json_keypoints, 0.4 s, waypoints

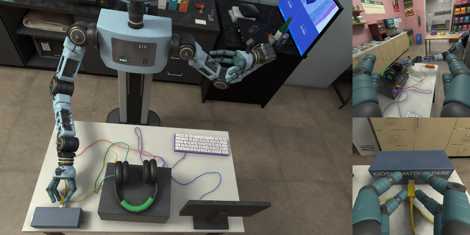R 695 -239 47, 91 0 -41, 0 -100 -1, 28, tips 19 -22 131, 19 22 131, -19 13 131, -19 -13 131. L 295 344 483, 40 -91 -7, -91 -39 -14, 112, tips 19 66 131, 19 -66 131, -19 -66 131, -19 66 131. Base. Camera 959 55 1084, -56 15 -82, 2 99 17
{"right": {"points": [586.2, -238.9, 96.8, 695.4, -214.4, 47.2, 695.4, -262.8, 46.8], "thumb": [18.6, -22.1, 131.2], "index": [18.6, 22.4, 130.7], "middle": [-18.6, 13.1, 130.9], "ring": [-18.6, -13.4, 131.4]}, "left": {"points": [247.4, 453.8, 491.3, 235.2, 318.7, 473.6, 355.2, 369.5, 492.5], "thumb": [18.6, 66.1, 131.0], "index": [18.6, -66.1, 131.0], "middle": [-18.6, -66.1, 131.0], "ring": [-18.6, 66.1, 131.0]}, "base": [0.0, 0.0, 0.000]}

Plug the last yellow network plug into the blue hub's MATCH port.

{"right": {"points": [597.8, -238.5, 97.5, 707.0, -213.9, 47.9, 707.0, -262.4, 47.5], "thumb": [18.6, -21.7, 131.3], "index": [18.6, 22.5, 130.6], "middle": [-18.6, 7.8, 129.6], "ring": [-18.6, -7.9, 129.8]}, "left": {"points": [247.1, 453.8, 491.3, 234.9, 318.7, 473.6, 354.9, 369.5, 492.6]}, "base": [0.0, 0.1, 0.000]}
